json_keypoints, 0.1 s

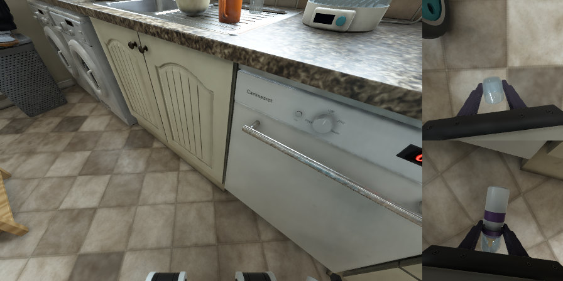R 124 -362 108, 0 0 -100, -60 -80 0, 56. L 141 368 87, 0 0 -100, -17 99 0, 55. Base. Head 0 46. Camera 151 0 994, 70 0 -72, 0 -100 0
{"right": {"points": [123.5, -362.4, 228.2, 146.4, -331.4, 108.4, 100.9, -392.4, 108.0]}, "left": {"points": [141.2, 367.5, 206.7, 134.6, 405.0, 86.9, 147.0, 331.0, 86.5]}, "base": [0.0, 0.0, 0.000], "head": [-0.001, 0.801]}

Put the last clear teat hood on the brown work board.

{"right": {"points": [123.4, -362.4, 230.2, 141.6, -337.8, 110.3, 105.7, -385.9, 110.1]}, "left": {"points": [141.1, 367.5, 208.7, 135.8, 397.5, 88.9, 145.7, 338.4, 88.6]}}
